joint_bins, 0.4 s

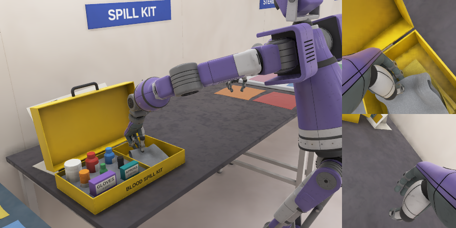R joints 91 74 -85 117 71 -45 14, 457 -234 173, 0 0 -100, 83 56 0, 36, tips 15 21 124, 24 72 125, 6 72 125, -10 40 66. L joints 95 55 -104 66 90 -48 13, 523 394 49, -37 0 -93, -93 1 37, 0, tips 15 -43 122, 24 -59 125, 6 -58 125, -10 -43 56. Torso joints 483. Base. Camera -400 1190 649, 64 -68 -35, -74 -67 -4

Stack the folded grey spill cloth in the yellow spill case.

128 128 128 128 128 128 128 94 128 128 128 128 128 128 128 128 128 128 128 128 126 124 129 120 131 129 124 1 128 128 128 128 128 128 128 128 128 128 128 128 128 128 128 128
